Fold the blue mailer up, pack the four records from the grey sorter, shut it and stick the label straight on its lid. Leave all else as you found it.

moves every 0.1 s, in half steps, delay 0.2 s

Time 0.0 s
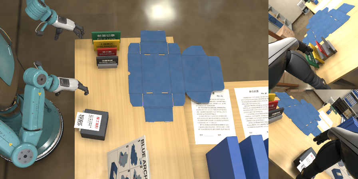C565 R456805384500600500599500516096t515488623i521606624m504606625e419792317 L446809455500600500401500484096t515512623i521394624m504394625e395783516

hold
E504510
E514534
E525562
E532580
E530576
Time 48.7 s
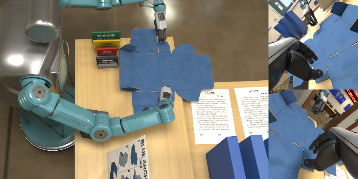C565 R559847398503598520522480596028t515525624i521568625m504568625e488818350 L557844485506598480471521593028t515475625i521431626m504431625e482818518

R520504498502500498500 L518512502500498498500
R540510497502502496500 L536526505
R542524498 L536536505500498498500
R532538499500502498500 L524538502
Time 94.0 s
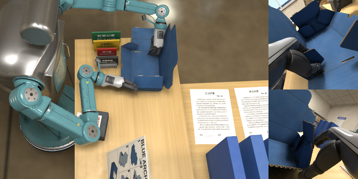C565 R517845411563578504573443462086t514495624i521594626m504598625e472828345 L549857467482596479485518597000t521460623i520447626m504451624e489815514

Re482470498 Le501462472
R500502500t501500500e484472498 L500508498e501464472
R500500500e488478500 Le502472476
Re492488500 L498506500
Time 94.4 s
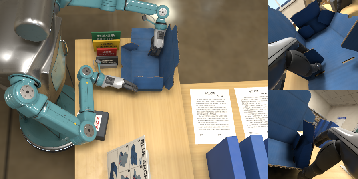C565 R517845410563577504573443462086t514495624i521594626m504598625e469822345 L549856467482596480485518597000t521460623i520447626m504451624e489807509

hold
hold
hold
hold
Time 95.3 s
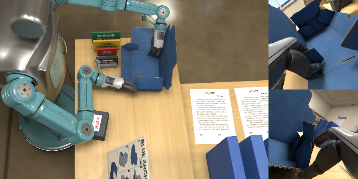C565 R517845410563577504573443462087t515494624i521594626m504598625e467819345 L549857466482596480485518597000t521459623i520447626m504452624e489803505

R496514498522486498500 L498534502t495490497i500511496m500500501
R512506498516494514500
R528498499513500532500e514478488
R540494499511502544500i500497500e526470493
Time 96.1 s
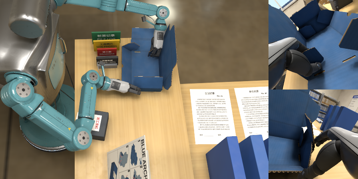C565 R520846410543586527585470457088t513493624i520594625m504598625e467814336 L550858466484596478485519597000t522459623i522446626m504452622e489803504

R540494503501498528500
R538494505496494520500
R534496509492490514500
R528496511490488510500
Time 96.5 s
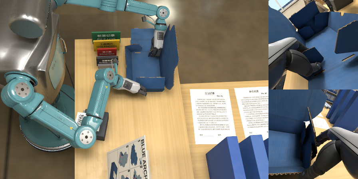C565 R527845410519594529591494458089t512492623i520594625m504598625e471809337 L550858466484596478485520597000t522459623i522446626m504452622e489803504

R524496512488488504500
R520498510488488500500
R516500510488490500500
R512500508492494500500
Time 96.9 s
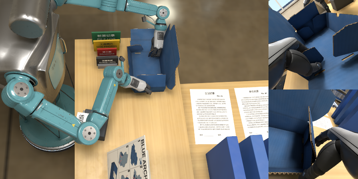C565 R531844411510597524594499466089t511492623i520594625m504598625e475805340 L550858466484596478485520597000t522459623i522446626m504452622e489803504

hold
hold
R506502500t504506502i501499501e504492498 L492538504
R502502496500500502500t504511503i501496501m500498500 L492540504
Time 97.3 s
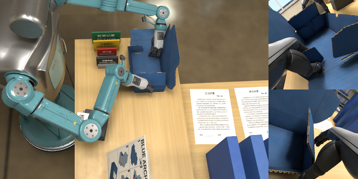C565 R532844412509598519596497471090t511491623i520594625m504598625e476804342 L550858466484596478485520597000t522459623i522446626m504452622e490803504

R504502496500502502500t504517503i501492501m500496500 L492542504t495490496i498513495m500500501
R508502498500504500500t503520503i500490501m500495500
R510504500498504500500m500496500
R512504500498504500500t502515501i500493500m500496500
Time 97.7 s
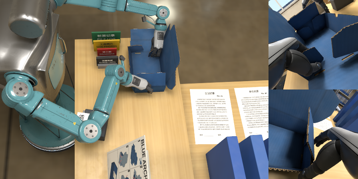C565 R531844411508598520596498470083t513495624i521592626m504596625e477803341 L550858466485596478485520597000t522459623i521446626m504452622e490803504

R512504500498504498500i500494500m500497500
R512504498498506498500t501510499m500497500
R510506498498506498500t501510499i501494499m500497500
R510504498498506498500t500510499i501494499m500496500
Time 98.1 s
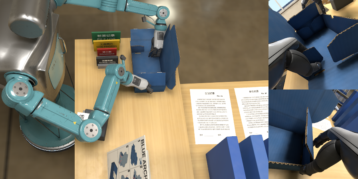C565 R532844411510598519595497468066t515507626i520584626m504591625e477803342 L550858466485596478485520597000t522458622i520446626m504452622e490803504

R510504500t500512499i500492499m500494500
Rt500513498i500492499m500493499
Rt500510498m500494499
Rt500508499m500494500 L492540504
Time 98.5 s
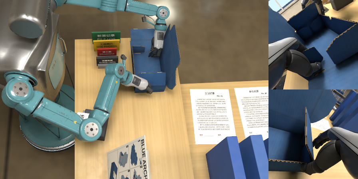C565 R533844411511598518593496465057t516511625i521580626m504586625e477803343 L550858466485596478485520597000t522458622i520446626m504452622e490803504

Rt500504500m500497501
Rt500503500i501498500
Rt500502500m500501500
Rt500501500i501500500e496512502
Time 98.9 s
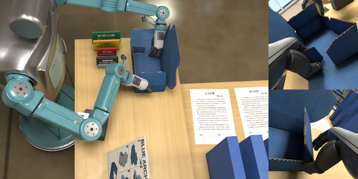C565 R533844411511598518593496464049t516513625i520576625m504579625e477803343 L550858466485596478485520597000t522458622i520446626m504452622e490803504

Rt500501500m500502500e484532508
Rt500501500e476546516
Re472550521
Re472550523
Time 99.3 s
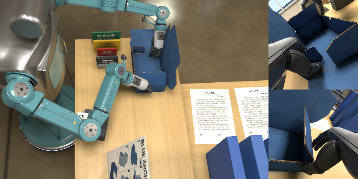C565 R533844411511598518593496464053t515511625i521577625m504580625e476806344 L550858466485596478485520597000t522458622i520446626m504452622e490803504

Rt500502500
hold
hold
Ri500501500
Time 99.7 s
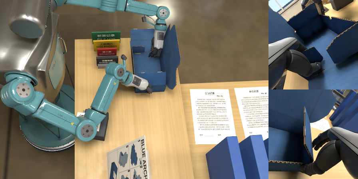C565 R533844411511598518593496464055t515509625i521577625m504581625e471815347 L550858466485596478485520597000t522458622i520446626m504452622e490803504

Re496506504
hold
R506502500498500496500
R504498500492502486500i500502500m500501500
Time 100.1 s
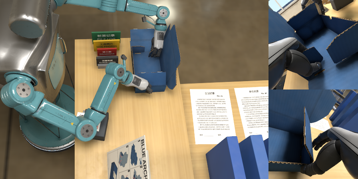C565 R533844411511598518593496464056t515508625i521578625m504581625e471815348 L550858466485596478485520597000t522458622i520446626m504452622e490803504

R502496502486502480500i500503500
R502496504482500478500i500504500m500501500
R502496506482496476500m500501500
R502496508480492476500t501502500i501500500m500499500
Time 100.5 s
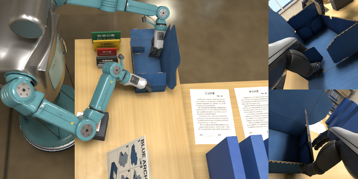C565 R533843410521597511592484464058t515508625i521580625m504582625e470816348 L550858466485596478485520597000t522458622i520446626m504452622e490803504

R500496510478486476500t501506500i500496500m500498500
R502498510478480480500t501510500i500493500m500497500
R504500510482476490500t501512499i500492499m500497499e508486484
R508502512484474500500e512478484
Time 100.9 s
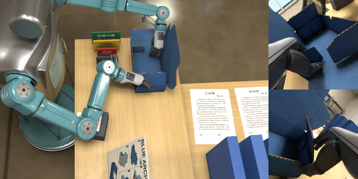C565 R532841412537593500590464475058t515508625i521581625m504581625e470816349 L550858466485596478485520597000t522458622i520446626m504452622e490803504

R510506514484472510500t500509500i501495500
R512508516482472520500t500505500i501497500
R512512514482476524500t500504500m500501501
R510516512486482522500t500503500i502499500
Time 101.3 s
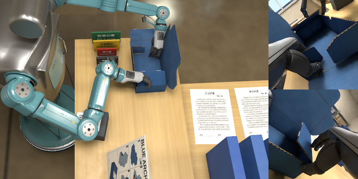C565 R533841413537593495593463496053t515510625i519579625m504578624e472813346 L550858466485596478485520597000t522458622i520446626m504452622e490803503

R508520508490490520500t500502500
R508526508492496516500m501502501
R506530506494500514500t500502500
R504532504i500501501m501503502
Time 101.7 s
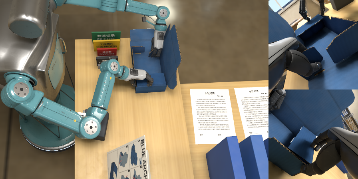C565 R534841414526596490596474508054t515509625i521579625m503577624e475808347 L550858466485596478485520597000t522458622i520446626m504452622e490802503

hold
R504530500t501502500
hold
hold
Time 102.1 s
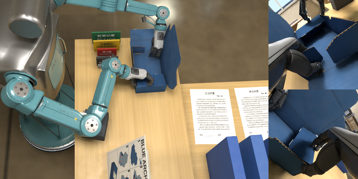C565 R534842415525596488597476508055t514508624i521579626m503578623e476808349 L550858466485596478485520597000t522458622i520446626m504452622e490802503

hold
hold
hold
hold
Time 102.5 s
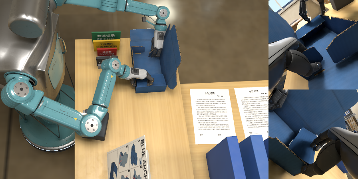C565 R534842415525596488597476508055t514508624i521579626m504577623e476808349 L550858466485596478485520597000t522458622i520446626m504452622e490802503

hold
hold
hold
hold
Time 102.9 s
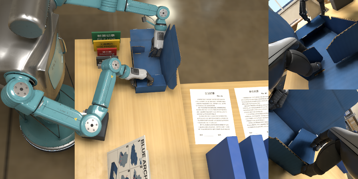C565 R534842415525596488597476508055t514508624i521579626m504578623e476808349 L550858466485596478485520597000t522458622i520446626m504452622e490802503

hold
hold
hold
hold
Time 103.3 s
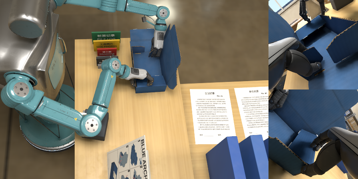C565 R534842415524596488597476508056t514508624i521579626m504578623e476808349 L550858466485596478485520597000t522458622i520446626m504452622e490802503

hold
hold
hold
hold
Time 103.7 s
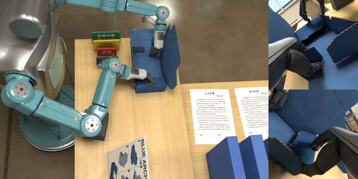C565 R534842415524596488597477508056t514508624i521579626m504578623e476808349 L550858466485596478485520597000t522458622i520446626m504452622e490802503

hold
hold
hold
hold
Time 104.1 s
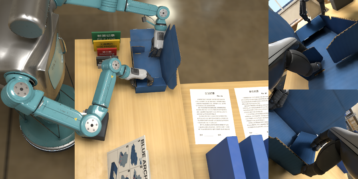C565 R534842415524596488597477508056t514508624i521579626m504578623e476808349 L550858466485596478485520597000t522458622i520446626m504452622e490803503

hold
hold
hold
hold
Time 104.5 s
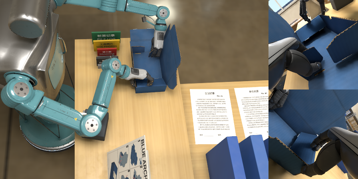C565 R534842415524596488597477508056t514508624i521579626m504578623e476808349 L550858466485596478485520597000t522458622i520446626m504452622e490803503

R504522490502484504500
R502524484504466502500
R500524478504456502500
R498524478504454504500e477484426
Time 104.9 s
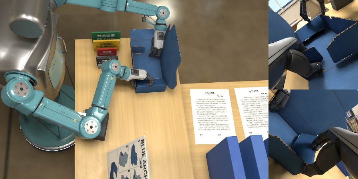C565 R533842414526596491596476515056t515507624i521579626m504578623e475808347 L550858466485596478485520597000t522458622i520446626m504452622e490803503

R504524482504458506500t499503500e483480438
R514524486506466506500t500503500i500502500m500502502e487482456
R520522492506478506500i500503500m500503502e494488476
R524522494504488506500
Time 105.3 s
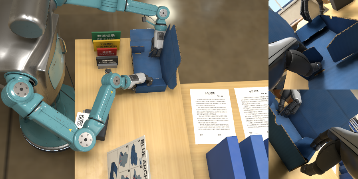C565 R533843412529596503586473543054t515510624i521579626m504579623e472805333 L550858466485596478485520597000t522458622i520446626m504452622e490803504

R520522496502496506500
Rm500507503
Rm500508503
Rm499508504
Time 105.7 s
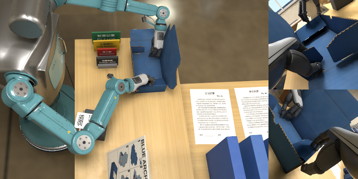C565 R536843412528595509582471549053t515511624i521582626m504577623e471803329 L550858466485596478485520597000t522458622i520446626m504452622e490803504

R506520498m499508504
Rt500498500i500502500m499511504
R510516500500498508500t500492500i500508500m499518503
R514508502502492510500t500487500i500513500m500525501
R512506508502474514500t500485500i500515500m500525498
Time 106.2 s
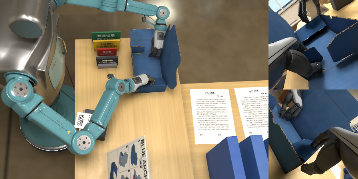C565 R536843411529595509582471549056t515511624i521582626m504582625e471803329 L550858466485596478485520597000t522458622i520446626m504452622e490803504

R508502512502456516500m500513497
R504500516498446516500i500506499m500498499
R504502518492448514500m500490500
R508508518484466516500
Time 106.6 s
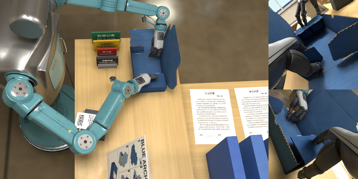C565 R537843413519597514574476563094t515496625i521599626m504610625e473797329 L550858466485596478485520597000t522458622i520446626m504452622e490803504

R510516516478488518500m501494501
R512522510480506518500i500499500
R514528506484516514500m501497501e519490538
R518530500488526510500m500498500
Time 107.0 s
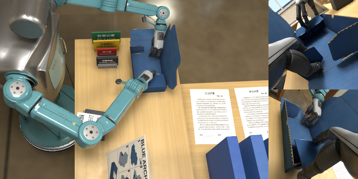C565 R537844416506600508558491581092t515494625i521601625m504601625e480788335 L550858466485596478485520597000t522458622i520446626m504452622e490803504

R520530498492532506500
R518532492496532504500
R514534490498528502500m498499500
R512530490498520502500t503504501
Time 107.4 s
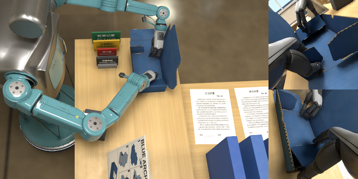C565 R539848416499600499571501571092t514492624i521600625m506599625e483787341 L550858466485596478485520597000t522458622i520446626m504452622e490803503

Rt504506501m496497501
Rt506507502m495497502
Rt507508502m494496502
Rm493496502
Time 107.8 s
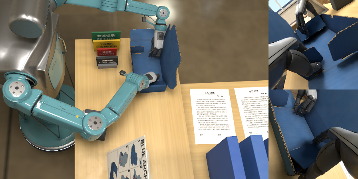C565 R540849416499600500578501563094t511491623i521600625m509601624e483788342 L550858466485596478485520597000t522458622i520446626m504452622e490803503

R508524494496504502500t505506502i500494500m494493501
R510526496498498500500t503504501
R512528498500492498500i500494500
R512526498498488496500i500494500m496494501
R514524498496486492500i500494500m497493501
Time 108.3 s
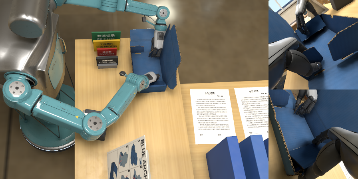C565 R541849416500600501576499565091t512491623i521595625m508599624e483789341 L550858466485596478485520597000t522458622i520446626m504452622e490803503

R514522498496486492500i500494500
R514520498498484492500i500494500m497499501
R514518498498484490500i500494500
R514514498496482490500i500494500
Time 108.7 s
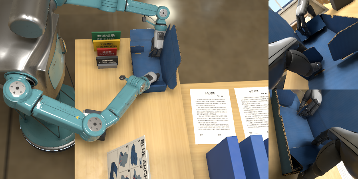C565 R542851417507600502568494573084t514493623i521588625m507596624e482790341 L550858466485596478485520597000t522458622i520446626m504452622e490803503

R514512498496478490500t501503501i500499500
R514510500496476488500t501510501i500496500m499497500e502494504
R514510500496476488500
R514508500494474488500i499496500m500497500
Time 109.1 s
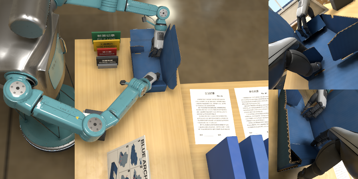C565 R544852417515599502555490583079t515496624i522583625m504597625e482790341 L550858466485596478485520597000t522458622i520446626m504452622e490803504

R514508498494472488500t500505500i499496500m500496500
R516508498494470488500t500504500i499496500
R516508498492468488500
R516508496490466488500
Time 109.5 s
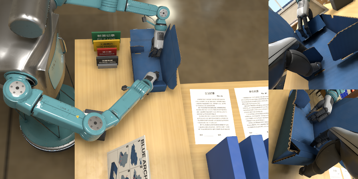C565 R546853417524597503538488592067t516505625i521580625m504593625e482790342 L550858466485596478485520597000t522458622i520446626m504452622e490802503

R516508496490464486500
R516510494488464488500
R516510494486464494500
R516510492492468498500i500497500
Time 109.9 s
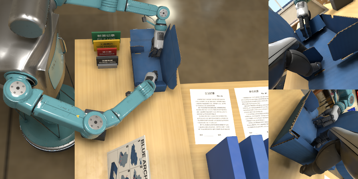C565 R548853417532595504513491599062t516508625i521579625m504591625e482792344 L550858466485596478485520597000t522458622i520446626m504452622e490802503

R512508488510478500500
R510508484522486502500
R510508482528490501500
R508506486524492502500
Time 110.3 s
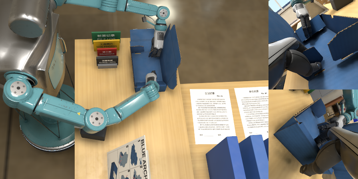C565 R550853416533594510491493599063t516508625i521580625m504591625e483795349 L550858466485596478485520597000t522458622i520446626m504452622e490802503

R508506486518494500500
R508504488510498500500
R508504490
R506504492500500500500
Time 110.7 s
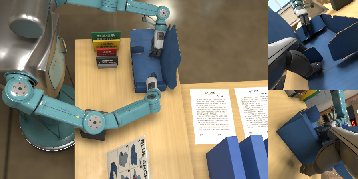C565 R550853415531591528485476596064t516508625i521583625m504591625e481800350 L550858466485596478485520597000t522458622i520446626m504452622e490802503

hold
hold
hold
hold
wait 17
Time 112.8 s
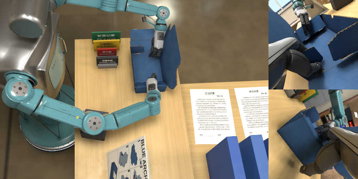C565 R550853414531590530484474595064t516508625i521583625m504591625e480800349 L550858466485596478485520597000t522458622i520446626m504452622e490802503

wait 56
Ri500501500m500497500
Rt502515500m500486501
Rt502521501m499491503
R506504498t502522500i500486500m499489501
Rt502521498m499488500
Rt502517498m500486499
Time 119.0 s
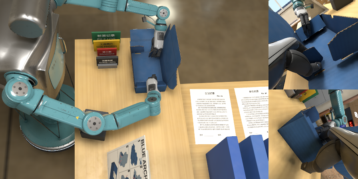C565 R551853414531590529484474595051t517519625i521587625m504583627e480800349 L550858466485596478485520597000t522458622i520446626m504452622e490802503

Rt502521495m500486498
Rt503528491m501485497
Rt502528491
Rt501528491
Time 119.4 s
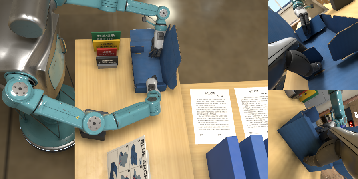C565 R550852414531590529484475595032t518531626i522580626m503577628e480800349 L550858466485596478485520597000t522458622i520446626m504452622e490802503

Rt500528491
R506504502t499528490
hold
Rt499519494m501487496
Rt501532487i499482497m502482494
